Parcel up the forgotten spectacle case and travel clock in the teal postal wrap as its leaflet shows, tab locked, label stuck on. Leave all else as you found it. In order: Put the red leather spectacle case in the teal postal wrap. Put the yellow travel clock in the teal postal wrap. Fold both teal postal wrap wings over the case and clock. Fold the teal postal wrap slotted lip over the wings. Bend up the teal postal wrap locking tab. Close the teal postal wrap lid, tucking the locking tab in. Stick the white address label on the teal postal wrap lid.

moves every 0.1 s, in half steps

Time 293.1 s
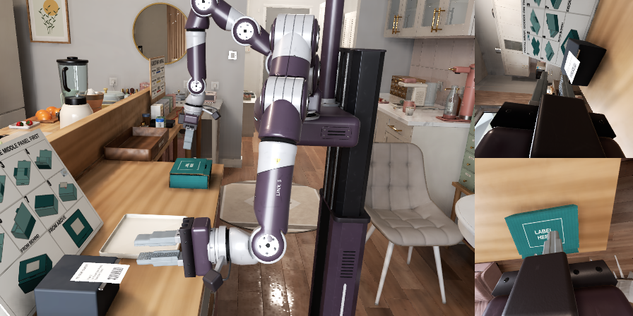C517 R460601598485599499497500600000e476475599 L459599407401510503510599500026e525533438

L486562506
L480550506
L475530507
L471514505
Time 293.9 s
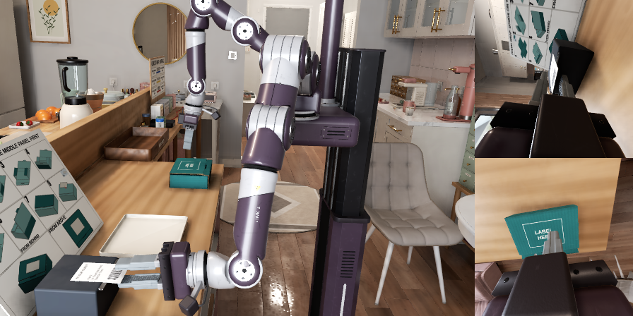C517 R459601598485599499497500600000e476475599 L450611409401510504510599499026e520545439

L503498503500500500474
hold
L501498501
L501500501
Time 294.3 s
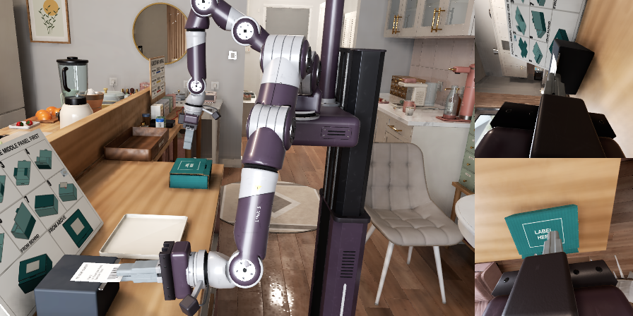C517 R460601598485599499497500600000e476475599 L450610409401510504510599500000e520545439

hold
hold
L520480502
L536464508499502499500
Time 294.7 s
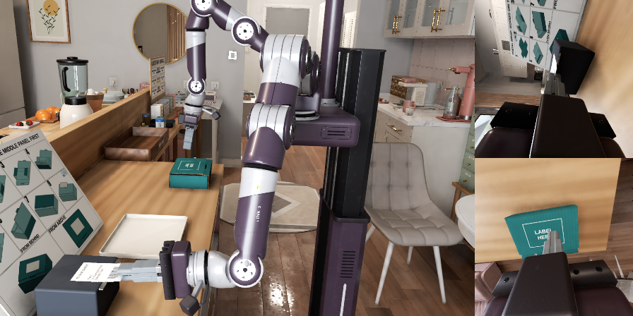C517 R459602598485599500498500600000e476475599 L451609409401510504510599500000e520544439

L541462541497512497500
L529470578497522497500
L514482603497530497500
R500500503 L503492615497534497500
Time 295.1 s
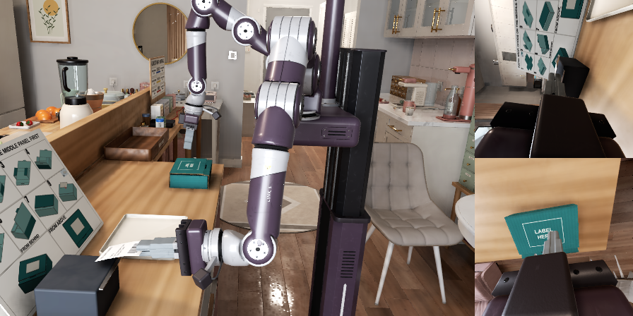C517 R460601598485599499498500600000e476475599 L457603422402513516512599496000e523534441

L501496620497536497500
L504498620499536499500
L506496620499534499500
L506496623497536497500
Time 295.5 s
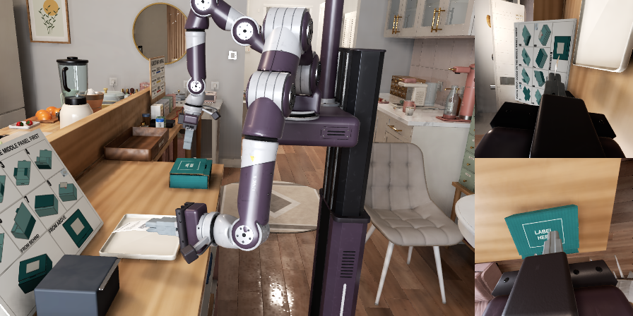C517 R459602598485599500497500600000e476475599 L457603448409515539513599491000e519529445

L506496620497536497500
L508496621497536497500
L506496620497534497500
L506496620499534499500
